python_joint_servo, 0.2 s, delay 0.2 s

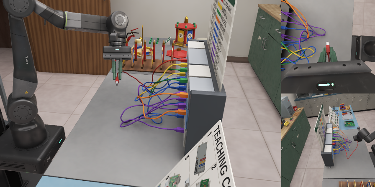R joints -31 17 85 -27 90 114, 470 60 153, 7 -48 -87, -99 -17 1, 11. Torso joints 253. Base. Camera 699 -855 591, -13 87 -48, 99 14 0
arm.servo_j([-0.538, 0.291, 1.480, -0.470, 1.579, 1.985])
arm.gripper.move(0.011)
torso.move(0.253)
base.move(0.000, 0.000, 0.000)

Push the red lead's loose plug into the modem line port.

arm.servo_j([-0.626, 0.374, 1.289, -0.521, 1.717, 1.473])
arm.gripper.move(0.000)
